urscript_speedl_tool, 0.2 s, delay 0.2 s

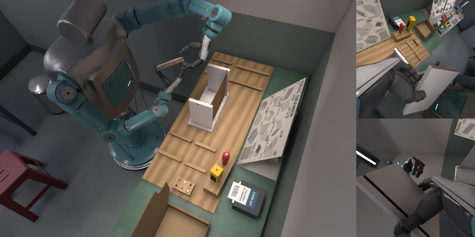R -129 803 784, -21 -67 71, 97 -7 22, 96, tips 22 -15 122, 21 112 120, 2 110 122. L -57 759 762, -92 39 4, -27 -72 64, 36, tips 15 -21 124, 21 -72 125, 4 -72 125. Base. Camera 1172, -9 85 52, 99 11 0

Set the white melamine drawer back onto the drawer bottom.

speedl(in_tool([0.000, 0.000, 0.000, 0.00, 0.00, 0.00]), a=5) # right
rq_move(0) # right
set_thumb([0.000, 0.000, 0.000]) # right
set_index([0.000, 0.000, 0.000]) # right
set_middle([0.000, 0.000, 0.000]) # right
speedl(in_tool([-0.001, -0.002, 0.099, 0.00, 0.00, 0.00]), a=5) # left
rq_move(158) # left
set_thumb([0.000, 0.000, 0.000]) # left
set_index([0.000, 0.000, 0.000]) # left
set_middle([0.000, 0.000, 0.000]) # left
set_base([0.000, 0.000, 0.00])
